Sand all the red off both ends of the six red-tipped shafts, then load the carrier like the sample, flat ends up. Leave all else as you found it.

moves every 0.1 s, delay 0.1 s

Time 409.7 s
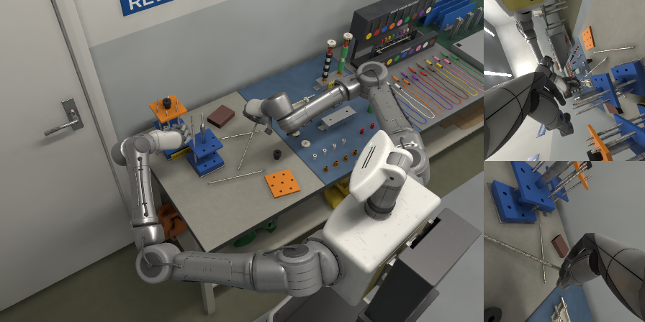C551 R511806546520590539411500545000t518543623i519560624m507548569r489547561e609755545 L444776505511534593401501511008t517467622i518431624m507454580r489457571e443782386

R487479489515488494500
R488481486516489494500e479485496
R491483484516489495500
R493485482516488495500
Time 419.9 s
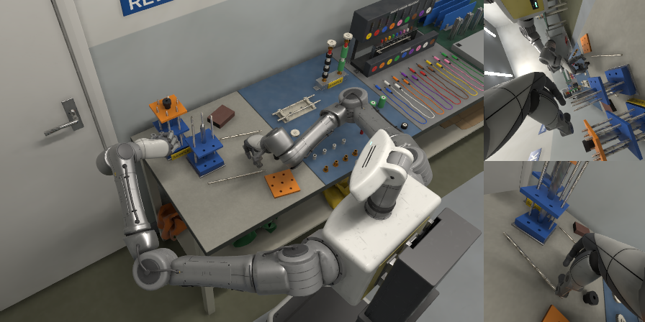C551 R508826512496600498447500585009t517532622i518569624m507547580r489544571e598779540 L435776497511534593401501511008t517467622i518431624m507454580r489457571e442780381

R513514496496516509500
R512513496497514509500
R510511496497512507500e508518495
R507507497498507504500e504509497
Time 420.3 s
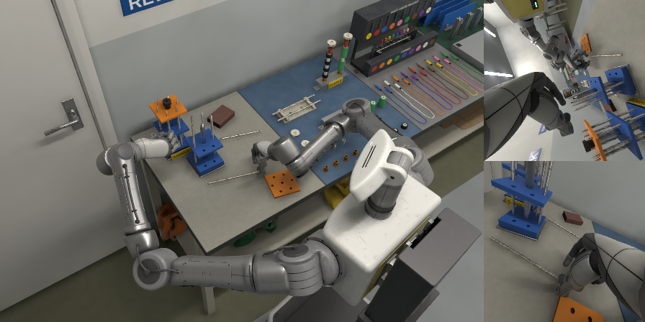C551 R512832510483598494467500594009t517532622i518569624m507547580r489544571e603790538 L435776497511534593401501511008t517467622i518431624m507454580r489457571e442780381

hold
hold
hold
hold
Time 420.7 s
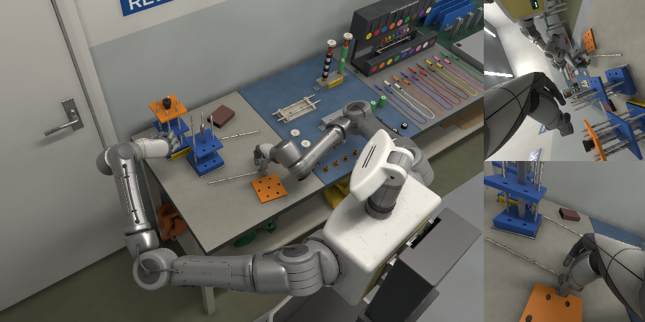C551 R513833510480598494471500596009t517532622i518569624m507547580r489544571e604792537 L435776497511534593401501511008t517467622i518431624m507454580r489457571e442780381

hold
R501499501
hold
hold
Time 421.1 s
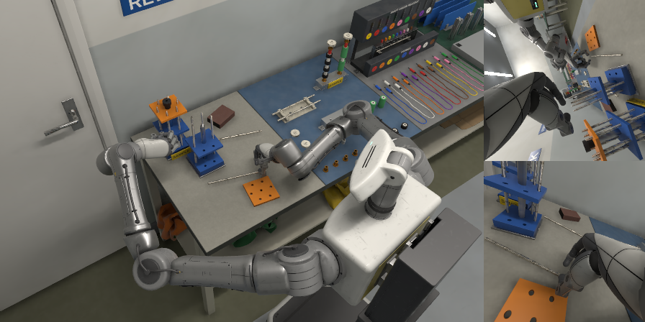C551 R513833510480598494471500596009t517532622i518569624m507547580r489544571e604792537 L435776497511534593401501511008t517467622i518431624m507454580r489457571e442780381

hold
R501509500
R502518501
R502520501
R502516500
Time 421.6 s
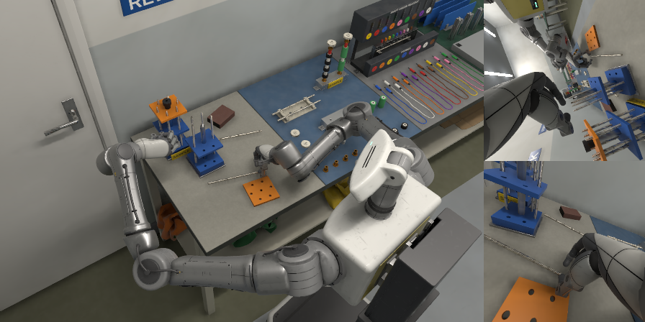C551 R513837510480598494471500596009t517532622i518569624m507547580r489544571e605794537 L435776497511534593401501511008t517467622i518431624m507454580r489457571e442780381

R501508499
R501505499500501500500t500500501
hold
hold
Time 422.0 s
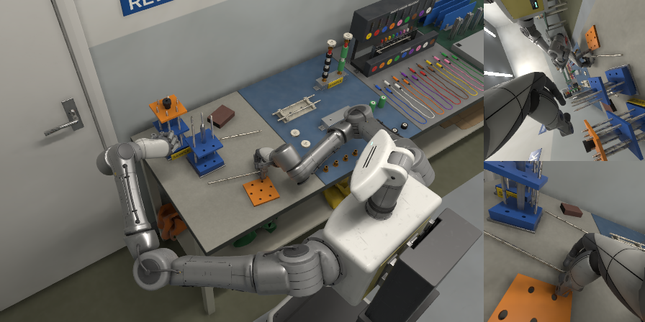C551 R513840510480598493471501596008t517533622i518569624m507547580r489544571e606796536 L435776497511534593401500511008t517467622i518431624m507454580r489457571e442780381

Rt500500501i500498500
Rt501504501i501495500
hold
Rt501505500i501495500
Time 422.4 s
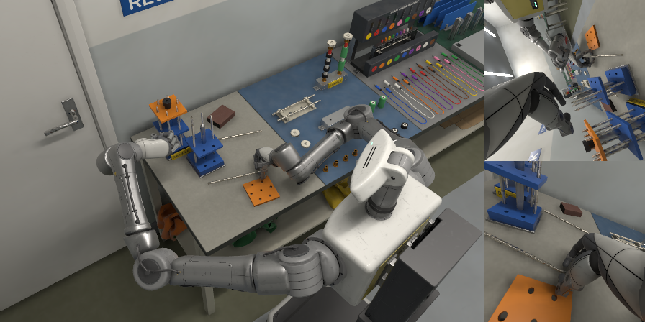C551 R513840510480598493471501596005t517535622i519566624m507547580r489544571e606796536 L435776497511534593401501511008t517467622i518431624m507454580r489457571e442780381

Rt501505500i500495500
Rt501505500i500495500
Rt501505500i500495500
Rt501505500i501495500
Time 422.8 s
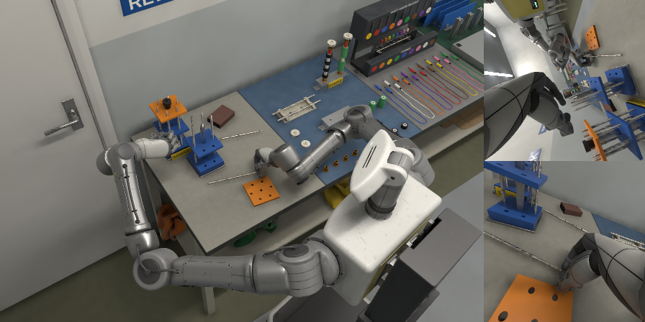C551 R513840510480598493472501596000t518540623i519560624m507547580r489544571e606796536 L435776497511534593401501511008t517467622i518431624m507454580r489457571e442780381

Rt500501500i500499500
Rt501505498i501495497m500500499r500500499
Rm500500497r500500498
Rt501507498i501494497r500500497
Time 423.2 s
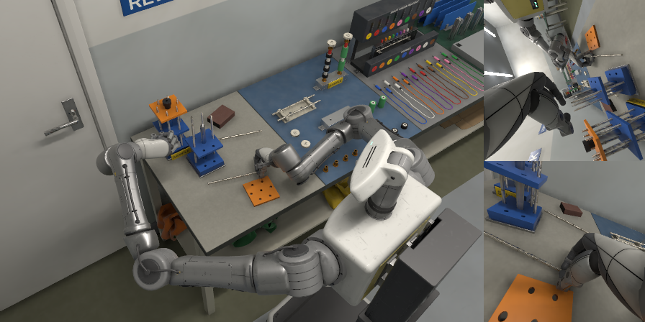C551 R513840510480598493472501596000t518541623i520558624m507547580r489544571e606796536 L435776497511534593401501511008t517467622i518431624m507454580r489457571e442780381

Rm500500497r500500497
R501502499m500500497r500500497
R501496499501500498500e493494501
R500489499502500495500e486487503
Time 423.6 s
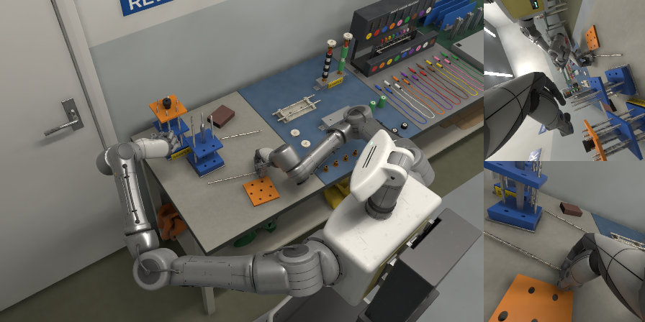C551 R513840510481598494472501596000t518541623i520558624m507547575r489544567e605796536 L435776497511534593401501511008t517467622i518431624m507454580r489457571e442780381

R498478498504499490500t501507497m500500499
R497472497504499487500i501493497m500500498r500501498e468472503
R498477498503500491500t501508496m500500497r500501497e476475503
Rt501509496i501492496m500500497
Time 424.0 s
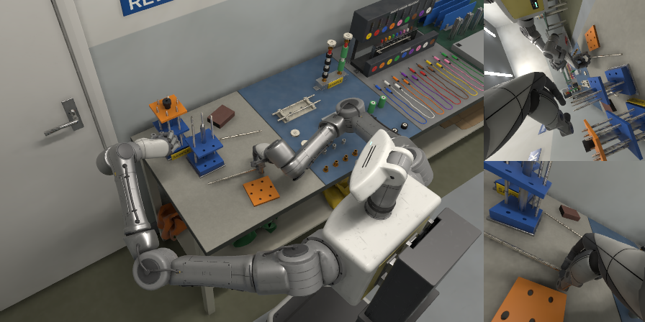C551 R512831510495600498471500596000t518541623i519558624m507547573r489545565e595786537 L434776497511534593401501511008t517467622i518431624m507454580r489457571e442780381

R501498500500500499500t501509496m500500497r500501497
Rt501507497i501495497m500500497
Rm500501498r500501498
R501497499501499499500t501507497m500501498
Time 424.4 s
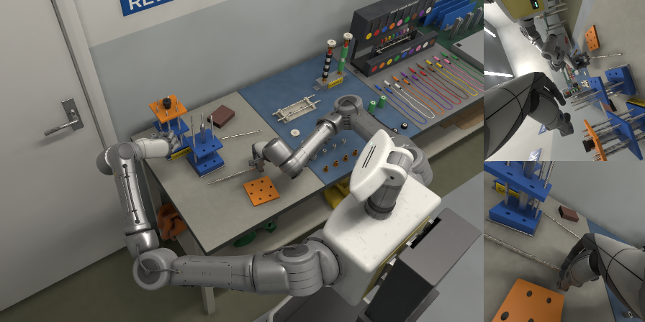C551 R513831510496600498471500596000t518542623i519558624m507547570r489546562e595786537 L435776497511534593401501511008t517467622i518431624m507454580r489457571e442780381

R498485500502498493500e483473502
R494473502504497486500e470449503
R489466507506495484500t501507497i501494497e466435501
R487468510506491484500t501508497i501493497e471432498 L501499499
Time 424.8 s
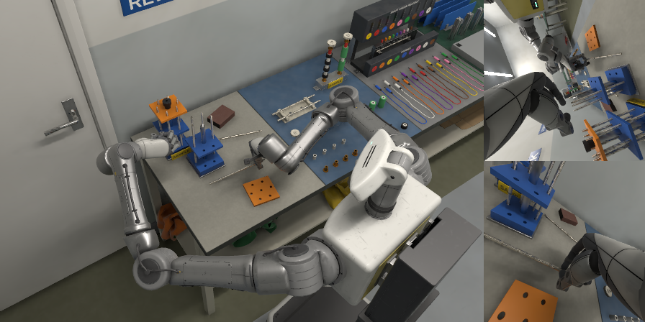C551 R511823511511599504467500594000t518542623i519558624m507548568r489546561e585769538 L435776497511534593401501511008t517467622i518431624m507454580r489457571e442780381

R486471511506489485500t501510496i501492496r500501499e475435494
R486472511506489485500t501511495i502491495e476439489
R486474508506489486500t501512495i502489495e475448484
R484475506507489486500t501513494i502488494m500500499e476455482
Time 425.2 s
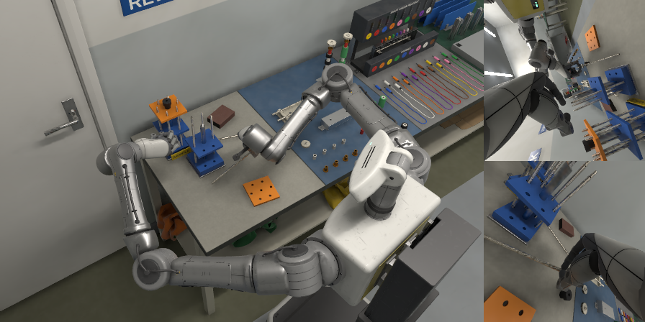C551 R505812516530594516453500588000t518542623i519558624m507548568r489547560e575744534 L435776497511534593401501511008t517467622i518431624m507454580r489457571e442780381

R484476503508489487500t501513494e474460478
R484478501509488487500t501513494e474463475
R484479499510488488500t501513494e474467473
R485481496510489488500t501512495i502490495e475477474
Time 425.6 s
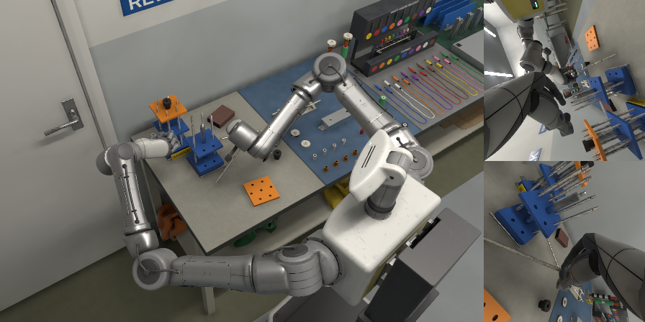C551 R499804518542585531441500581000t518542623i519558624m507548568r489547560e568732527 L434776497511534593401501511008t517467622i518431624m507454580r489457571e442780381

R486483494510489488500t501513494i502489494e477487477
R486485492510488488500t501512495i502490495e478491477
R487487489511488489500t501508496i501493496e477487473
R488488486512489490500t501507497i501495498e477483469
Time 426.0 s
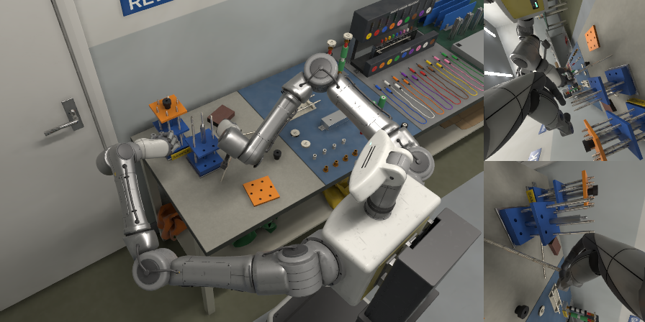C551 R493797516549571550429501570000t518542623i519558624m507548568r489547560e558724516 L435776497511534593401501511008t517467622i518431624m507454580r489457571e442780381

R490490484512489491500t501507497m500500501e478486469
R492492483512488491500t501507497r500499500e480492472
R494495481512488491500t501507497e481491470
R496494481513489491500e481487465
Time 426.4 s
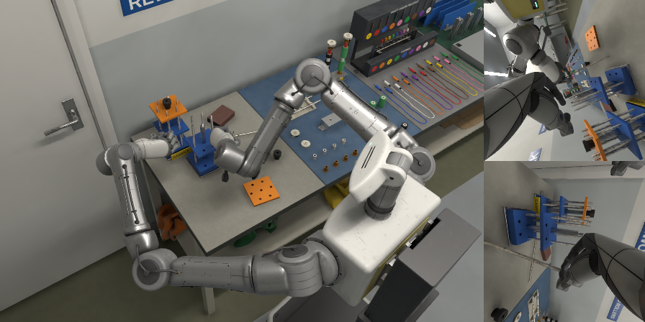C551 R488792509548552571417500556000t518542623i519558624m507548568r489546560e548716501 L435776497511534593401501511008t517467622i518431624m507454580r489457571e442780381

R497485483511490493500e488484470
R497473488508492496500t501508497i501494497e499481482
R496460497504491498500t501509496i501492496e511476495
R494451506502489499500t501510495i502491495e520471503
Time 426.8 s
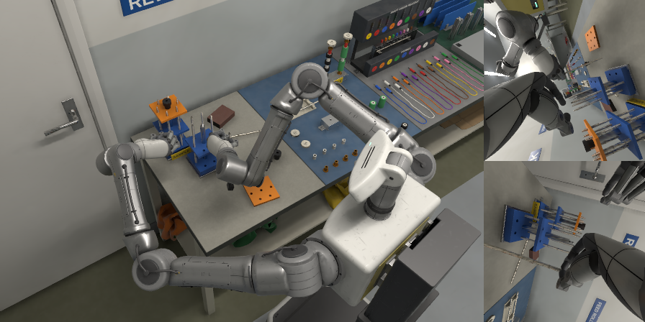C551 R486782505541539583410500544000t518542623i519558624m507548568r489546560e547707492 L434776497511534593401501511008t517467622i518431624m507454580r489457571e442780381

R492446510501487499500t501512495i502490495m500500499r500501500e526469507
R490447511501487500500t501513494i502489494e528472509
R488452512501485500500t502513494e528481515
R486461514502482500500t501513494e527490522
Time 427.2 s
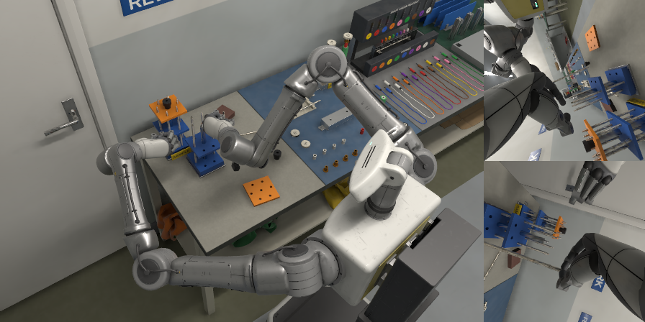C551 R481763509527538589404500529000t518542623i519558624m507548568r489547560e556697495 L435776497511534593401501511008t517467622i518431624m507454580r489457571e442780381

R486478516502481500500t501513494
R486494516502481500500t501513494
R489506514501483500500t501513494
R491511511501486500500t501513494
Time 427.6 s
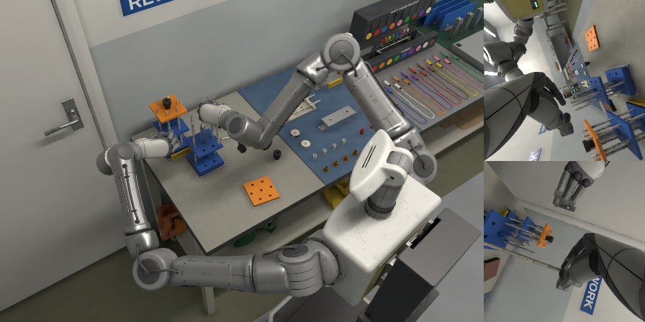C551 R473756516501535594400500501000t518542623i519558624m507548567r489547560e567696506 L435776497511534593401501511008t517467622i518431624m507454580r489457571e442780381

R496509507501492501500t501513494
Rt501513494
Rt501513494
Rt501513494
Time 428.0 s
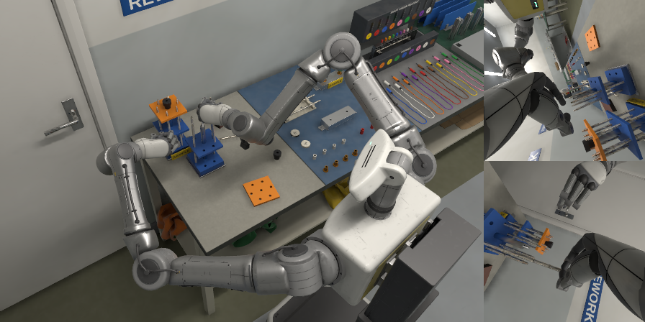C551 R471759518494534594400500494000t518542623i519558624m507548567r489547560e568698509 L435776497511534593401501511008t517467622i518431624m507454580r489457571e442780381

Rt501513494
Rt501513494
R501499500t501513494
R500499499t501513494
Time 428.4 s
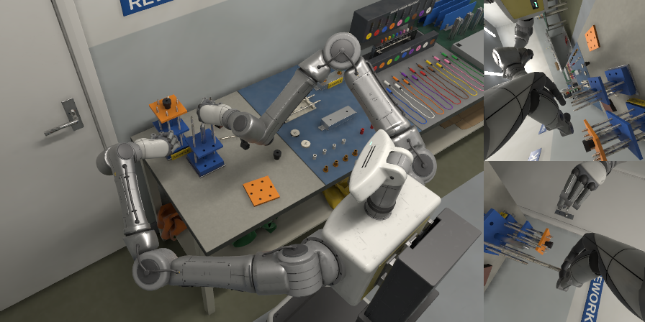C551 R471759518494534594400500494000t518542623i519558624m507548567r489547560e568698509 L435776497511534593401501511008t517467622i518431624m507454580r489457571e442780381

R500500497t501513494
R500501497t501513494
R500501496t501513494
R499501496t501513494
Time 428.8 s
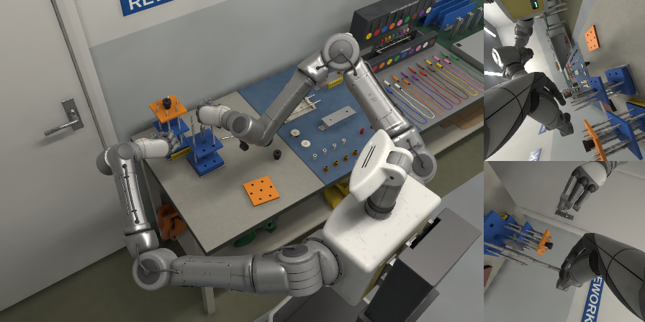C551 R471759517494534594400500494000t518542623i519558624m507548567r489547560e568698509 L435776497511534593401501511008t517467622i518431624m507454580r489457571e442780381

R499500497t501513494
R500500498t501513494
Rt501513494
Rt501513494
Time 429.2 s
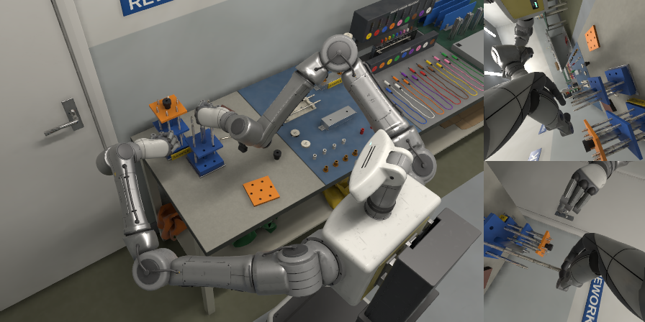C551 R470760515494534594400500494000t518542623i519558624m507548567r489547560e566699508 L435776497511534593401501511008t517467622i518431624m507454580r489457571e442780381

Rt501513494
Rt501513494
Rt501513494
Rt501513494
